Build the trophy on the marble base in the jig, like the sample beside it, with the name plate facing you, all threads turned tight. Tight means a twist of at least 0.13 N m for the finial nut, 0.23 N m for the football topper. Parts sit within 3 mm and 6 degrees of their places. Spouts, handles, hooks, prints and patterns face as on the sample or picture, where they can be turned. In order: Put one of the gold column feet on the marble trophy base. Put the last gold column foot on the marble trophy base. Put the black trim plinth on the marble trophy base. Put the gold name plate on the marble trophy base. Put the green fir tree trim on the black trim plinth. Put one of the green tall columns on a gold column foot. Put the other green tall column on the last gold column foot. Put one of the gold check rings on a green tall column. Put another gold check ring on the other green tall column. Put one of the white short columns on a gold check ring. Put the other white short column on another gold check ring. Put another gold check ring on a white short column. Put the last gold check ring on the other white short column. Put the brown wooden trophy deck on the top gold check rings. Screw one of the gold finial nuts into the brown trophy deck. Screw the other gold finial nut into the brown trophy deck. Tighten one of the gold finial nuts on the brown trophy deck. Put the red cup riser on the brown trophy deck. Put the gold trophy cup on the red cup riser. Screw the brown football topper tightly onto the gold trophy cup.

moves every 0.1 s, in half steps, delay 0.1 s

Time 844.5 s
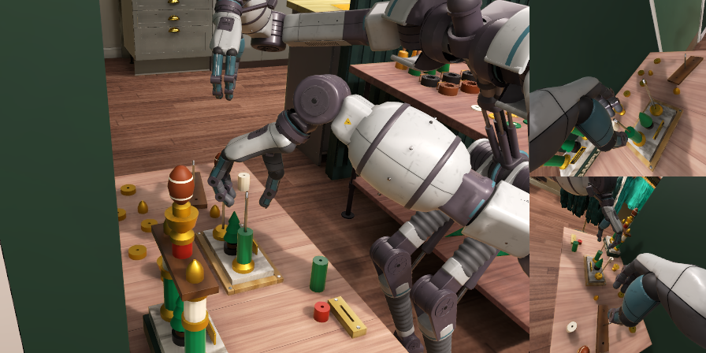C529 R484608549500600500481500402047t521524653i534591655m509592655e510601675 L500630464498600503600503490046t521476653i534409654m509409654e623617411

L515426496501504498500
L529458493498506499500
L540490491498508499500
L553528491498510499500e561498482
L564554486500512500500
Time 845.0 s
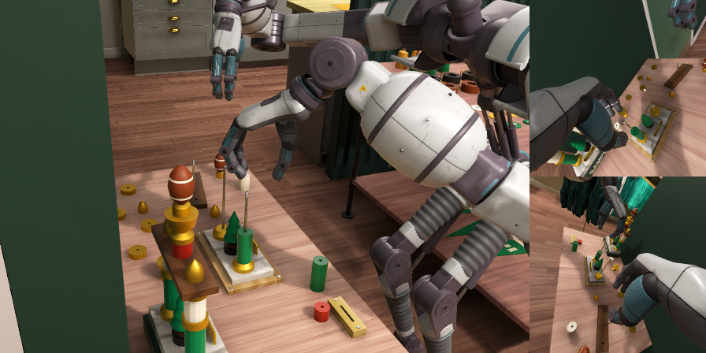C529 R484608549500600500481500402047t521524653i534591655m509592655e510601675 L506617463498600502599502485046t521476653i534409655m509409654e623611408

L572572487500514500500
L576580485500514497500
L578586486500514497500
L575586487500514497500
L572582487498514499500
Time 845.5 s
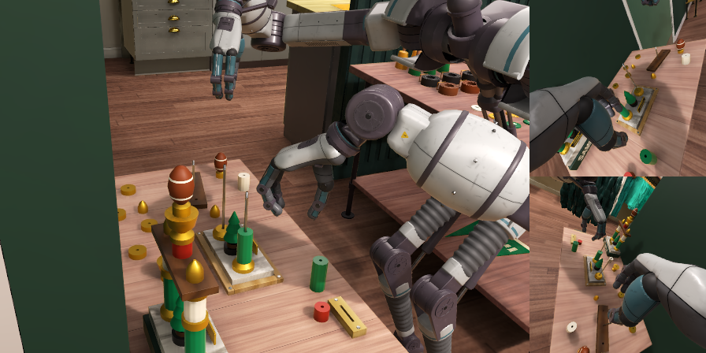C529 R484608549500600499481499402047t521524653i534591655m509592655e510601675 L525637460499600501596501474046t521476653i534409655m509409654e647612405

L567572488500512500500
L553558491500510500500
L536542494
L518522495500504497500
L506508499
